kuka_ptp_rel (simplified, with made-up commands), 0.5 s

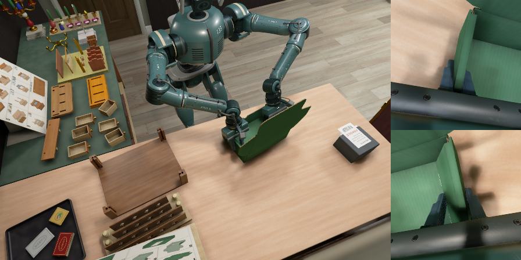R joints 100 27 -112 88 87 -63 62, 556 -108 41, 28 5 -96, 3 -100 -4, 36. L joints 102 29 -118 98 67 -59 81, 558 125 26, 47 1 -88, 4 -100 0, 9. Torso joints 321. Base. Camera 973 -509 968, -52 24 -82, 49 87 -5

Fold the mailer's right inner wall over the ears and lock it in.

R: PTP_REL {A1 0.81, A2 2.61, A3 -3.47, A4 7.46, A5 -15.46, A6 4.16, A7 11.78}
R: GRIP(14.4)
L: PTP_REL {A1 -0.03, A2 -0.09, A3 0.04, A4 0.01, A5 -0.02, A6 -0.07, A7 0.09}
L: GRIP(0.0)
